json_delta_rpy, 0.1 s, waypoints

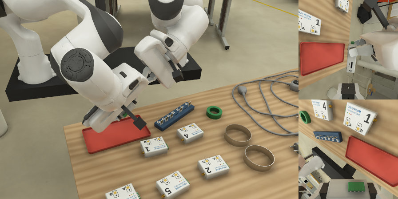R 673 1 147, -45 38 -81, 31 -78 -54, 55. L 603 75 193, 33 -74 -58, 19 -55 81, 0. Camera 1254 -73 610, -78 20 -59, 23 97 1

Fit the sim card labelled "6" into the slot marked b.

{"right": {"position": {"x": 0.3, "y": 0.1, "z": 0.0}, "rotation": {"roll": 0.0, "pitch": 0.1, "yaw": 0.0}, "grip": 0.56}, "left": {"position": {"x": 10.5, "y": -31.4, "z": -14.6}, "rotation": {"roll": -0.7, "pitch": -4.0, "yaw": -2.0}}}
